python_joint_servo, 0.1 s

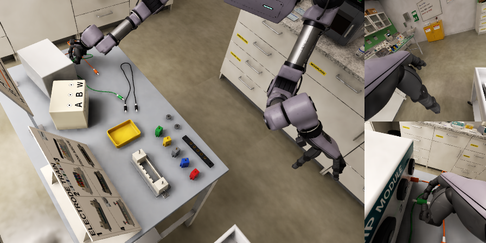R joints -2 38 66 3 -62 128, 369 -692 46, 40 -7 -91, -46 -88 -14, 3, tips 16 32 108, 22 54 110, 5 45 63, -12 43 56, -28 40 51. L joints 28 3 94 -49 -109 83, 513 424 324, 21 20 -96, 22 -96 -16, 96, tips 15 12 123, 26 -105 124, 5 -106 125, -16 -106 122, -40 -102 103. Torso joints 655. Base. Camera 1057 148 1012, -56 -18 -81, -47 87 13
right.servo_j([-0.037, 0.665, 1.158, 0.045, -1.084, 2.236])
right.gripper.move(0.003)
right.move_thumb(0.016, 0.032, 0.108)
right.move_index(0.022, 0.054, 0.110)
right.move_middle(0.005, 0.045, 0.063)
right.move_ring(-0.012, 0.043, 0.056)
right.move_little(-0.028, 0.040, 0.051)
left.servo_j([0.494, 0.054, 1.642, -0.847, -1.909, 1.445])
left.gripper.move(0.096)
left.move_thumb(0.015, 0.012, 0.123)
left.move_index(0.026, -0.105, 0.124)
left.move_middle(0.005, -0.106, 0.125)
left.move_ring(-0.016, -0.106, 0.122)
left.move_little(-0.040, -0.102, 0.103)
torso.move(0.655)
base.move(0.000, 0.000, 0.000)

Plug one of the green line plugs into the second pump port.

right.servo_j([-0.032, 0.660, 1.154, 0.035, -1.087, 2.235])
right.gripper.move(0.000)
right.move_thumb(0.018, 0.038, 0.106)
right.move_index(0.021, 0.050, 0.107)
right.move_middle(0.005, 0.045, 0.064)
right.move_little(-0.028, 0.041, 0.051)
left.servo_j([0.494, 0.055, 1.642, -0.846, -1.910, 1.445])
